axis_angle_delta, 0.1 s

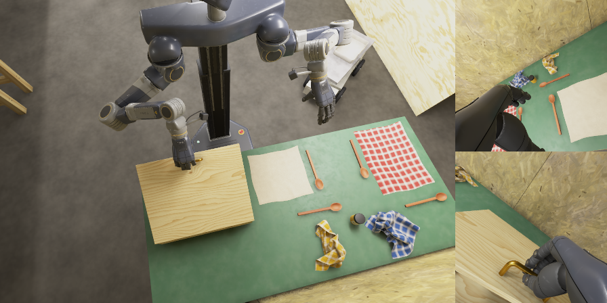R 439 -210 1139, 8 1 -100, 100 -2 8, 0, tips 15 40 124, 22 52 125, 3 51 125, -12 55 121, -28 53 109. L 374 305 1222, 0 0 -100, -97 -24 0, 96, tips 15 12 123, 21 -106 124, 4 -106 125, -13 -107 122, -28 -104 102. Base. Camera 805 -150 2060, -38 9 -92, 24 97 0

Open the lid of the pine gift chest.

right position: 0.2 -0.1 0.8; rotation: 0.54 -0.11 -0.84 0.8; gripper: 0.0; thumb: 0.3 3.0 -1.5; index: -0.3 -1.9 -0.9; middle: 0.1 -0.7 -0.4; ring: 0.0 -0.3 -0.1; little: 0.2 -0.6 -0.3
left position: -0.1 0.0 0.0
base: 0.0 0.0 0.0
